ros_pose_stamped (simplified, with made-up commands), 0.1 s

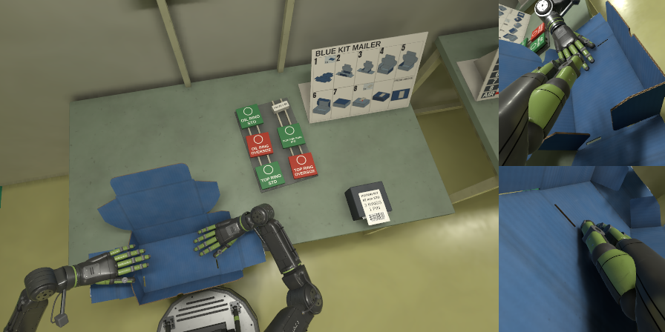R 402 -191 759, 3 31 -95, -23 93 30, 29, tips 55 104 74, 31 143 97, 9 153 102, -17 145 97, -40 123 85. L 353 131 908, 2 -14 -99, -13 98 -14, 30, tips 56 -104 75, 27 -144 96, 4 -154 101, -17 -144 97, -40 -122 85. Base. Camera 252 -264 1945, 33 -7 -94, -21 -98 0
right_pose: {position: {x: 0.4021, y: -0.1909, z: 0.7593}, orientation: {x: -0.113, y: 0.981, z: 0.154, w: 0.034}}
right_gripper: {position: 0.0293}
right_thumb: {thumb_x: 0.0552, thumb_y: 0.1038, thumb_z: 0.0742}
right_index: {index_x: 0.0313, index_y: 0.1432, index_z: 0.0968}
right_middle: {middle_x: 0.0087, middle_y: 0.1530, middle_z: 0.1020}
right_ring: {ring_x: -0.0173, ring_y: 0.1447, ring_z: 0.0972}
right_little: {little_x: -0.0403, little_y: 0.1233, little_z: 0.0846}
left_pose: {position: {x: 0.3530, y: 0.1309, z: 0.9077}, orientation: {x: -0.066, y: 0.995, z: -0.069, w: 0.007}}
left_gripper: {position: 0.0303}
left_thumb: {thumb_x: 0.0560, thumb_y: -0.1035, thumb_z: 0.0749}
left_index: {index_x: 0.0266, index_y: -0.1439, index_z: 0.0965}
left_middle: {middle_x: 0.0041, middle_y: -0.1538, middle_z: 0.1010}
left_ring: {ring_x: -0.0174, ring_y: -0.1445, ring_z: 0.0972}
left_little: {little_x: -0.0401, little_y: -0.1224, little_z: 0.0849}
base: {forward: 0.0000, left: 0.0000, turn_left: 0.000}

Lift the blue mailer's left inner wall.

right_pose: {position: {x: 0.4098, y: -0.1983, z: 0.7419}, orientation: {x: -0.107, y: 0.988, z: 0.109, w: 0.035}}
right_gripper: {position: 0.0144}
right_thumb: {thumb_x: 0.0553, thumb_y: 0.1037, thumb_z: 0.0742}
right_index: {index_x: 0.0286, index_y: 0.1181, index_z: 0.1165}
right_middle: {middle_x: 0.0068, middle_y: 0.1317, middle_z: 0.1196}
right_ring: {ring_x: -0.0170, ring_y: 0.1439, ring_z: 0.0979}
right_little: {little_x: -0.0403, little_y: 0.1230, little_z: 0.0840}
left_pose: {position: {x: 0.3550, y: 0.1029, z: 0.8705}, orientation: {x: -0.074, y: 0.997, z: 0.001, w: 0.004}}
left_thumb: {thumb_x: 0.0559, thumb_y: -0.1043, thumb_z: 0.0741}
left_index: {index_x: 0.0266, index_y: -0.1436, index_z: 0.0966}
left_middle: {middle_x: 0.0041, middle_y: -0.1535, middle_z: 0.1015}
left_ring: {ring_x: -0.0174, ring_y: -0.1444, ring_z: 0.0973}
left_little: {little_x: -0.0402, little_y: -0.1224, little_z: 0.0848}
base: {forward: 0.0002, left: 0.0000, turn_left: 0.000}
